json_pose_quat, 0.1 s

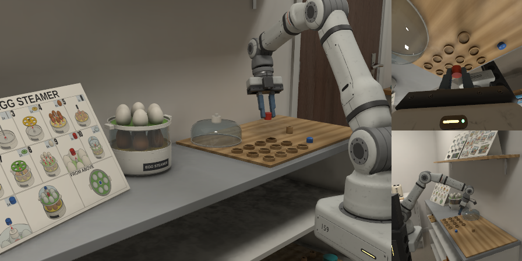R 61 -499 112, 9 41 -91, -97 23 0, 23. Base. Camera 998 974 477, -41 -88 -24, -91 42 0
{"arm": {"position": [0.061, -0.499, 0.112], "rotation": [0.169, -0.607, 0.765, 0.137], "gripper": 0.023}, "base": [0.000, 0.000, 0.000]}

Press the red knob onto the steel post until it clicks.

{"arm": {"position": [0.118, -0.495, 0.128], "rotation": [0.173, -0.591, 0.777, 0.129], "gripper": 0.000}}
